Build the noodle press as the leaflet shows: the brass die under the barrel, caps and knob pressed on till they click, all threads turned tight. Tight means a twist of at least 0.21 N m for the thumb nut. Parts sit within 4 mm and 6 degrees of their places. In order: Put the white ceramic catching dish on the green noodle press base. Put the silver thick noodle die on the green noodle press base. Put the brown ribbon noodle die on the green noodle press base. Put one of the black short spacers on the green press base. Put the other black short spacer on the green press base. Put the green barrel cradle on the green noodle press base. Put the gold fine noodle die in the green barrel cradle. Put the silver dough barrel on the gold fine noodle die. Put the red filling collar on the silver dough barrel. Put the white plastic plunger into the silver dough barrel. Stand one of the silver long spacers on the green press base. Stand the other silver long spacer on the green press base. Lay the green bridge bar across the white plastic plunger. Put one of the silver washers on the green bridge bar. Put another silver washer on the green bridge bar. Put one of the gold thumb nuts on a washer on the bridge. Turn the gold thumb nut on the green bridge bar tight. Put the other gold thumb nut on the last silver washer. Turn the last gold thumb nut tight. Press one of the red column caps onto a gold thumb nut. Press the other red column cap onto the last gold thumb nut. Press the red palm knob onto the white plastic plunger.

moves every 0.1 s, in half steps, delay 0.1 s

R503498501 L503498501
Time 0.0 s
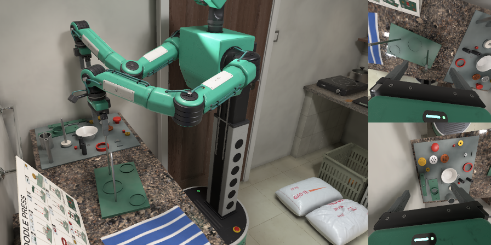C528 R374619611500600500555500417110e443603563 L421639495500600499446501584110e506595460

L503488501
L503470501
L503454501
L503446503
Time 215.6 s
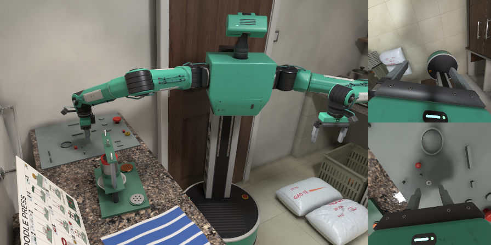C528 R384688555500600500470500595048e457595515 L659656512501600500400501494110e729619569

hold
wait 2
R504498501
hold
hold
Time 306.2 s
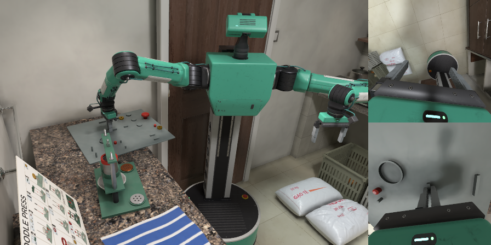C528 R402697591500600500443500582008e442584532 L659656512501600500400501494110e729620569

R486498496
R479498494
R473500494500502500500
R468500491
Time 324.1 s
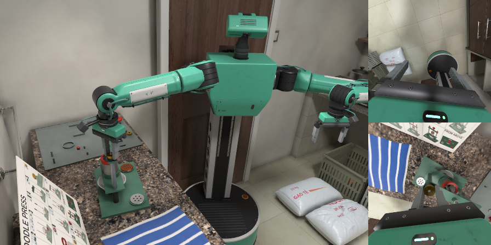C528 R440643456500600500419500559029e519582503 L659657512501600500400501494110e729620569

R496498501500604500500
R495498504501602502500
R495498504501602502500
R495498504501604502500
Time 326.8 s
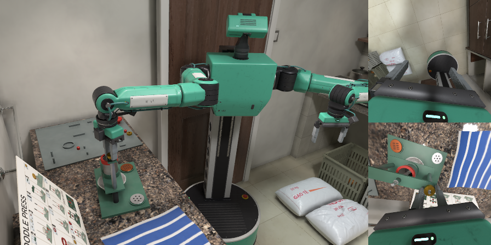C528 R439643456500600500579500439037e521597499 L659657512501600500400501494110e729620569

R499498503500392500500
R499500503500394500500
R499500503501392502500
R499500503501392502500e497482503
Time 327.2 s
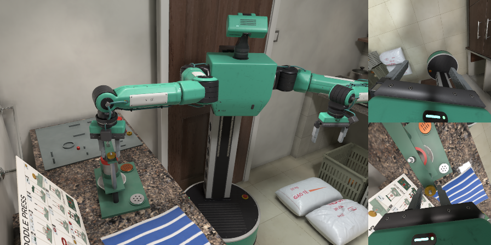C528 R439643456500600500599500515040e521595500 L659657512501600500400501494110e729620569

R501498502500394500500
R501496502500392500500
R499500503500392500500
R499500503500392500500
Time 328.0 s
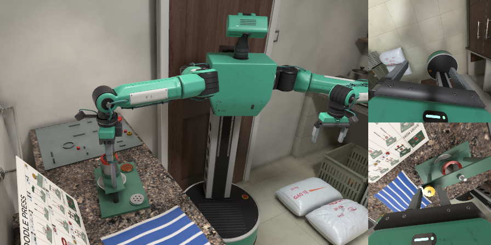C528 R439643456500600500479500598040e520588501 L659657512501600500400501494110e729620569

R499498503500392500500
R499498503500392500500
R499498503500394500500
R499500503500394500500
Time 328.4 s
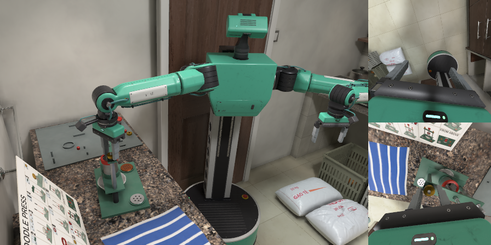C528 R439643456500600500414500551040e519583503 L659657512501600500400501494110e729620569

R499500503500392500500e490476507
R499498503500392500500
R499498503500392500500
R501500502500392500500
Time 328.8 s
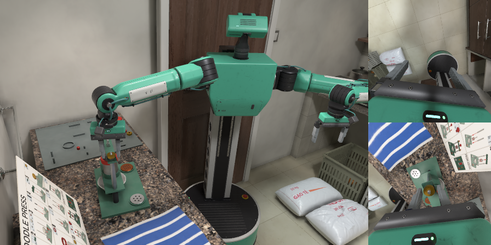C528 R439643456500600500404500473040e518578505 L659656512501600500400501494110e729620569

R501498502500392500500
R499498503500394500500
R499498503500394500500
R499498503500394500500
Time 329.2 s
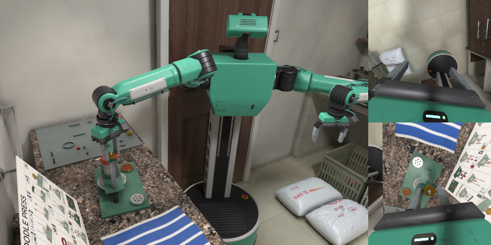C528 R439643456499600500454500411040e516573507 L659657512501600500400501494110e729620569

R499498503500400500500
R499498503502438499500
R499498503
R501500502500496500500
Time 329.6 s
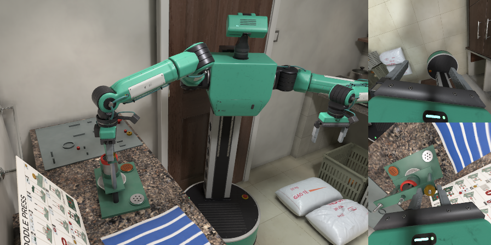C528 R439642456499600500519500402040e513568509 L659656512501600500400501494110e729620569

hold
hold
R497498503499502498460
R497498503499508498500
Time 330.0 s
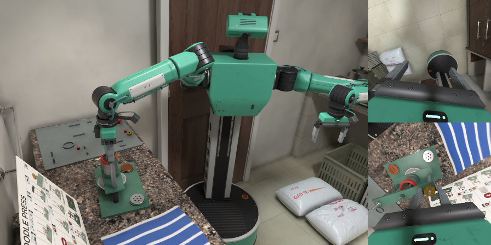C528 R439643456499600500521500402040e513568509 L659657512501600500400501494110e729620569

R497500503500546500500
R497500503500586500500
R497500503500604500500
R497498503501608502500e511526488
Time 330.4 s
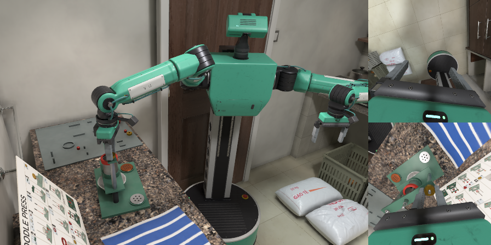C528 R439643456500600500488500401027e514571508 L659657512501600500400501494110e729620569

R497498503501608502500
R497498503500608500500
R497498503501608502500
R497498503501604502500
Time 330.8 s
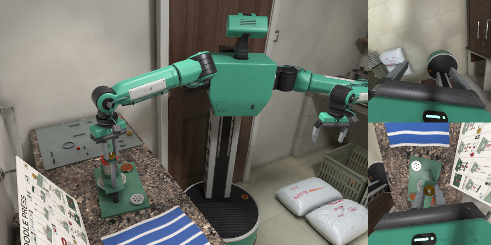C528 R439643456500600500419500441027e516576506 L659657512501600500400501494110e729620569

R496498501501578502500
R494498502501552502500
R494498502498538501500
R494498502499536503500
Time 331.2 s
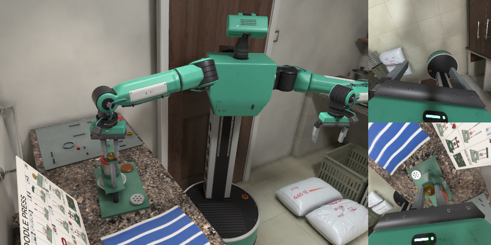C528 R439643456500600500400500497027e518580504 L659657512501600500400501494110e729620569

R494498502501536502500
R494498502500540500500
R494498502501566502500
R494498502501592502500
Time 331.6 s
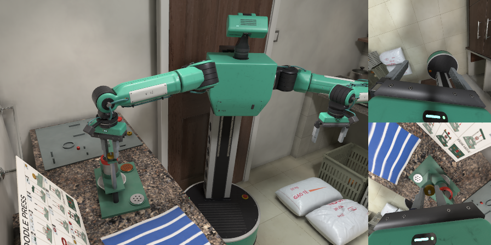C528 R439643456500600500403500525027e519582503 L659657512501600500400501494110e729620569

R494498502499606503500
R494498502501608502500
R494498502501608502500e498518494
R492498502501608502500
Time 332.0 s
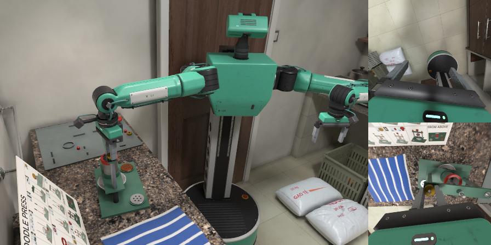C528 R440643456501600500446500584027e520587502 L659657512501600500400501494110e729620569

R493498504501608502500
R493498504501608502500
R493498504501608502500
R493498504501608502500
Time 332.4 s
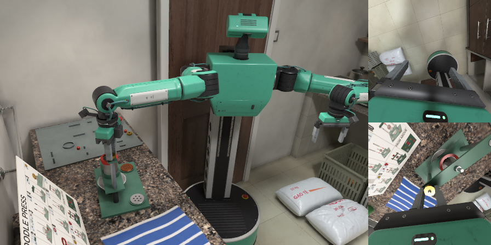C528 R440643456501600500524500597027e520590501 L659657512501600500400501494110e729620569

R493498504501608502500
R493496504501608502500
R493496504501608502500
R493496504501610502500e497510497
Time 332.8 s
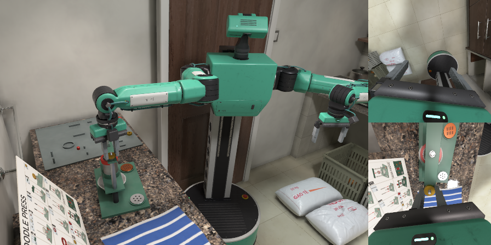C528 R440643456500600500587500549027e521594500 L659657512501600500400501494110e729620569

R493496504501608502500
R495496504500602500500
R495496506500578500500
R495496506501552502500
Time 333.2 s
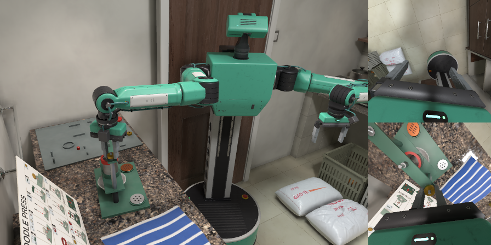C528 R439643456500600500596500471027e521596499 L659657512501600500400501494110e729620569

R495496506501540502500
R495496506500536500500
R495496506500534500500
R495496506501532502500
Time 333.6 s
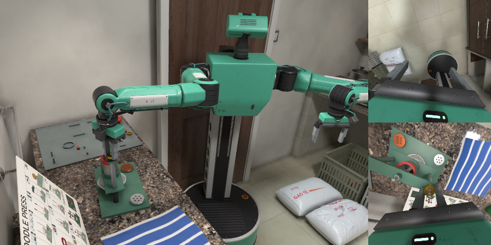C528 R439643456500600500581500441027e521597499 L659657512501600500400501494110e729620569

R495496504500522500500
hold
hold
R495496504501454502513
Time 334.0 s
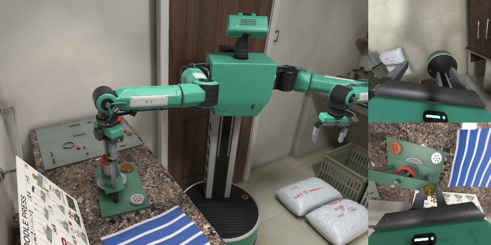C528 R439643456500600500570500429027e521598499 L659657512501600500400501494110e729620569

R495496504501408502500
R495496506500392500500
R499500503500392500500e497486503
R498500501500392500500
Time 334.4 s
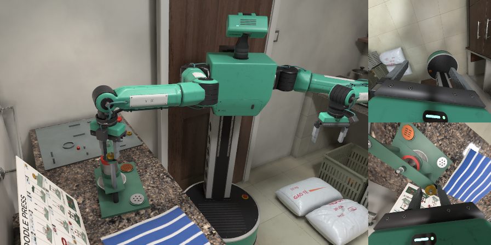C528 R439643456500600500597500475040e521597499 L659656512501600500400501494110e729620569

R501498502500392500500
R499498503500394500500
R499498503501394502500
R499498503501392502500
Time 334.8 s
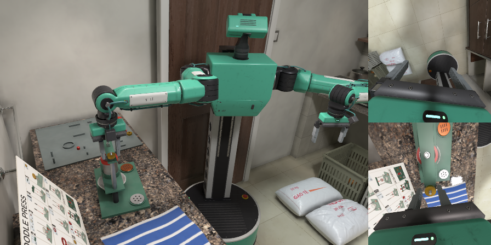C528 R439643456500600500585500553040e520593500 L659657512501600500400501494110e729620569

R499498503500392500500e495482504
R499498503500394500500
R499498503500392500500
R499500504500392500500
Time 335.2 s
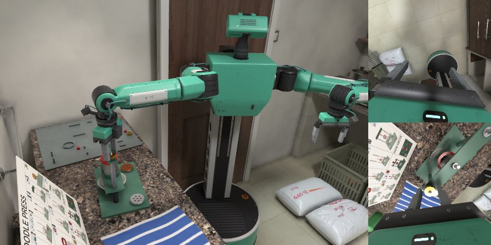C528 R439643456500600500520500598040e520590501 L659657512501600500400501494110e729620569

R499500503500392500500
R499498503500392500500
R499498503500392500500e494480506
R499498503500392500500
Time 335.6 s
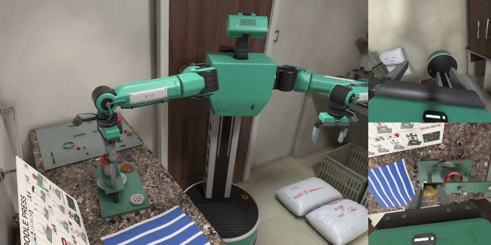C528 R439643456500600500442500581040e520586502 L659657512501600500400501494110e729620569

R499498503500394500500
R499500503500394500500
R499498503500394500500
R501498502500392500500e490476509
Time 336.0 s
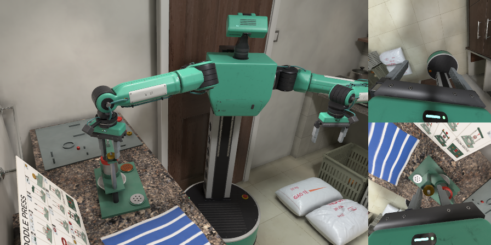C528 R439643456500600500401500513040e518582503 L659657512501600500400501494110e729620569

R501498502500392500500
R499498503500392500500
R499498503500394500500
R499498503500392500500
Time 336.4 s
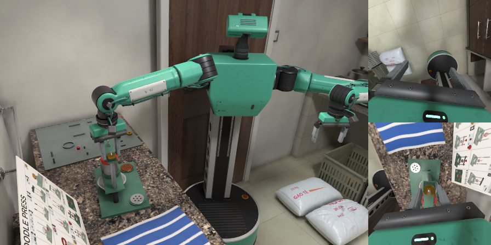C528 R439643456500600500423500437040e517576505 L659657512501600500400501494110e729620569

R499500503500392500500
R499498503500392500500
R499498503500400500500
R499498503500438500500
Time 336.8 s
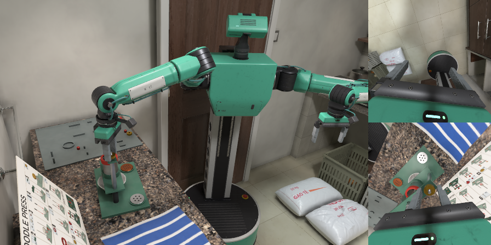C528 R439643456499600500493500400040e514571508 L659657512501600500400501494110e729620569

hold
hold
R501500502500500500500
hold
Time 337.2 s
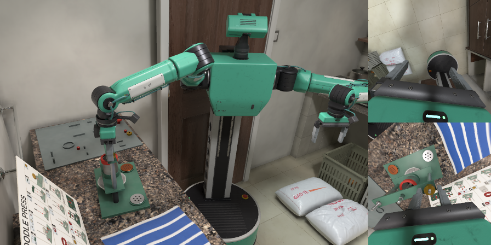C528 R439643456499600500520500402040e513569509 L659657512501600500400501494110e729620569

R499498504500508500460
R497498505500546500500
R499498503500586500500
R497498503500604500500
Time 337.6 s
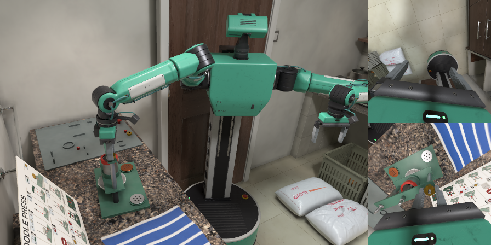C528 R439643456499600500497500400027e515571508 L659657512501600500400501494110e729620569

R497498503500608500500
R497498503500608500500
R497498503500608500500e505524490
R497498503500608500500
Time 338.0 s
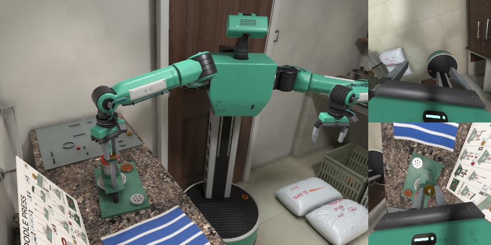C528 R439643456500600500433500426027e517576506 L659657512501600500400501494110e729620569

R496498501500604500500
R496498501500578500500
R496498501501550502500
R494498502501538502500
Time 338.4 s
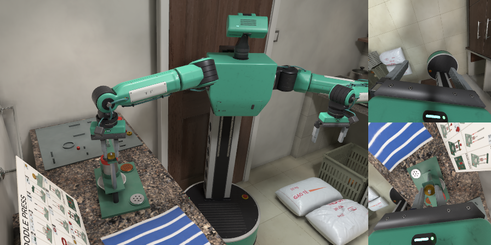C528 R439643456500600500401500489027e518580504 L659657512501600500400501494110e729620569

R494498502498536501500
R494498502498536501500
R494498502501540502500
R494498502501566502500
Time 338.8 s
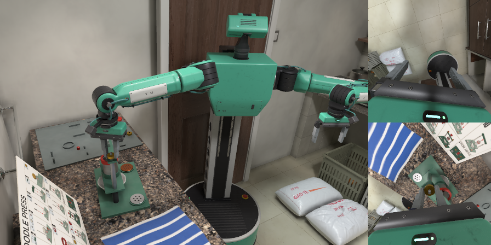C528 R439643456500600500401500517027e519582503 L659657512501600500400501494110e729620569

R494498502499592503500
R494498502499604503500
R494498502499608503500
R494498502499608503500
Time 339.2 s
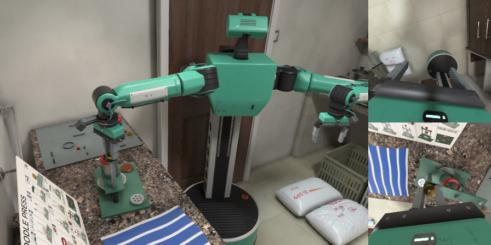C528 R440643456500600500438500578027e520587502 L659657512501600500400501494110e729620569

R492498502501608502500e499514496
R492498502501608502500e499514496
R493498504501608502500
R493496504501608502500
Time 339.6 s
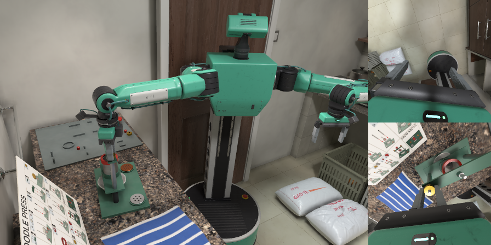C528 R440643456500600500504500600027e520589501 L659657512501600500400501494110e729620569

R493496504501608502500
R493496504501608502500
R493496504501608502500
R493496504501608502500
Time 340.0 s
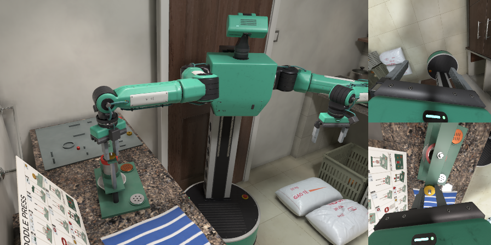C528 R440643456500600500576500565027e521593500 L659657512501600500400501494110e729620569

R493496504501608502500
R494496506501608502500
R494496506500608500500
R495496506500608500500
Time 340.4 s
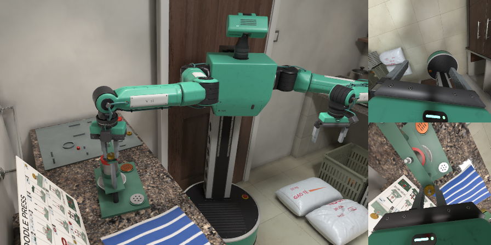C528 R440643456500600500599500490027e521596499 L659657512501600500400501494110e729620569

R495496506500600500500e496504499
R495496506500564500500
hold
hold
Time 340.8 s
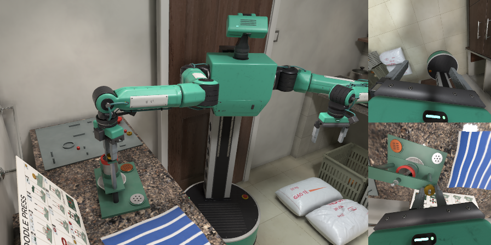C528 R439643456500600500570500429027e521598499 L659657512501600500400501494110e729620569

hold
R499498503
hold
hold
hold
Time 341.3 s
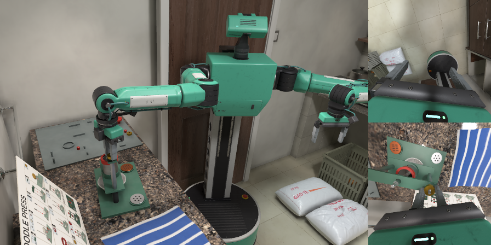C528 R439643456500600500570500429027e521598499 L659656512501600500400501494110e729620569

R497498505500456500513
R495496506500410500500
R495496506500394500500
R497498503500392500500
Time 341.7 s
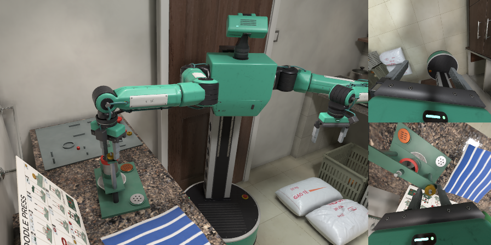C528 R439643456500600500594500465040e521597499 L659657512501600500400501494110e729620569

R498498501501392502500
R498498501501392502500
R501500502500392500500e497484503
R499500504500394500500
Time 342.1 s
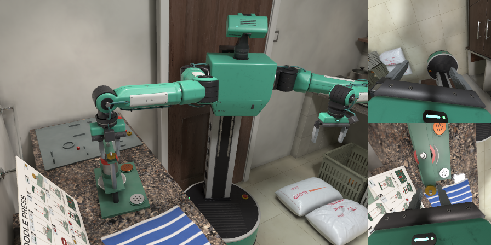C528 R439643456500600500590500544040e521595500 L659657512501600500400501494110e729620569

R499498504500394500500
R499498503500392500500
R498498501500392500500
R499498503500392500500
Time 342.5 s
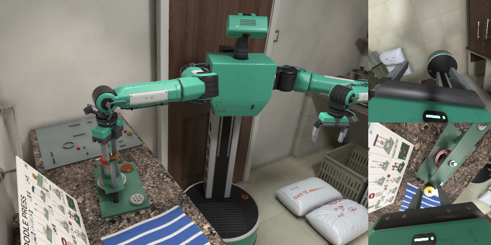C528 R439643456500600500529500596040e520591500 L659657512501600500400501494110e729620569

R499498503500394500500e495482506
R499500503500394500500
R499498503500392500500
R499498503500392500500
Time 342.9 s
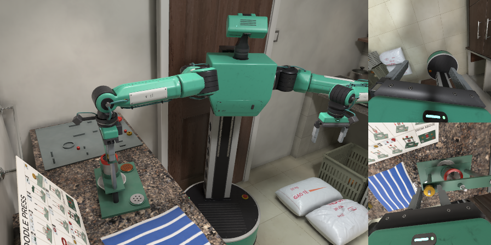C528 R439643456500600500450500587040e520587502 L659657512501600500400501494110e729620569

R499498503500394500500
R499498503500394500500e494480506
R499498503500392500500
R499498503500392500500
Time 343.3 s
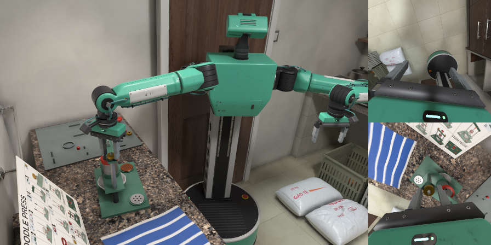C528 R439643456500600500403500524040e519583503 L659656512501600500400501494110e729620569

R501500502500392500500
R501500502500394500500
R499498503500394500500e487476511
R499498503500392500500
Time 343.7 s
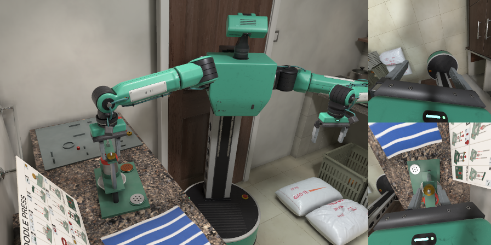C528 R439643456500600500416500446040e518578505 L659657512501600500400501494110e729620569

R499498503500392500500
R499498503500394500500
R499498503500394500500
R499498503500400500500
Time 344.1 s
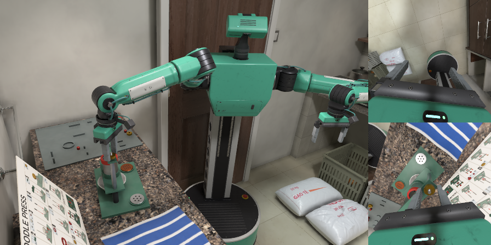C528 R439643456499600500482500402040e515572507 L659656512501600500400501494110e729620569

R499498503502438499500
R499498503500478500500
hold
hold
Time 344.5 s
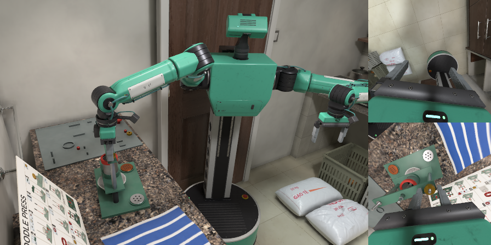C528 R439643456499600500521500402040e513569509 L659657512501600500400501494110e729620569

R499500503500546500460
R499500503500592500500
R499500503500608500500
R499500503499608498500
